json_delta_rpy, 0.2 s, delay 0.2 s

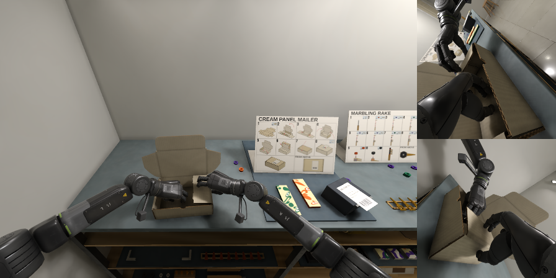R 525 9 80, 46 43 -77, 15 82 55, 55, tips 14 12 124, 24 82 125, 6 81 125, -10 40 66, -21 39 59. L 508 142 19, 35 -1 -94, -9 99 -5, 25, tips 15 -27 124, 24 -68 125, 6 -66 125, -10 -40 66, -22 -39 60. Base. Head 0 35. Camera 77 1 651, 82 0 -57, 0 -100 0

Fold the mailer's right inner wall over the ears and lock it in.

{"right": {"position": {"x": 0.5, "y": 1.2, "z": -4.1}, "rotation": {"roll": -4.7, "pitch": 1.4, "yaw": 0.8}, "grip": 0.54, "thumb": {"thumb_x": 1.0, "thumb_y": 1.0, "thumb_z": -0.1}, "index": {"index_x": 0.0, "index_y": -0.9, "index_z": -0.1}}, "left": {"grip": 0.36}}
